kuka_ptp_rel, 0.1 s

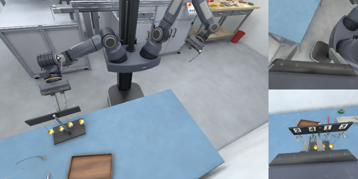R joints 87 91 124 100 77 -71 -6, 512 -499 204, 81 9 -58, 11 -99 0, 19. L joints 23 -3 -18 117 22 76 63, 289 291 243, 13 -67 -73, -93 -34 14, 110. Torso joints 541. Camera 869 -320 724, -57 27 -77, 30 95 10

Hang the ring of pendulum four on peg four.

R: PTP_REL {A1 -0.24, A2 0.20, A3 -0.33, A4 -0.28, A5 -0.31, A6 0.32, A7 -0.12}
R: GRIP(10.6)
